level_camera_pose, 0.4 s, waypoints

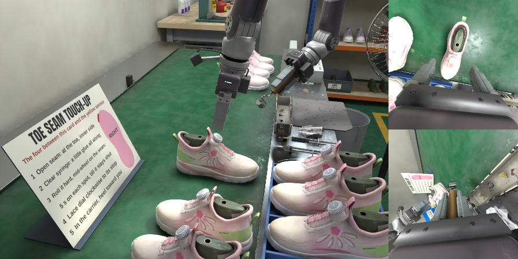R 270 385 1039, -71 60 -36, 54 80 27, 22. L 65 359 762, -18 98 2, 21 2 98, 82. Base. Camera 512, 0 46 89, 100 0 0
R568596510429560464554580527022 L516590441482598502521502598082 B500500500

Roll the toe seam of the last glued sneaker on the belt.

R568596510429560464553580527012 L515592441483598504525501597082
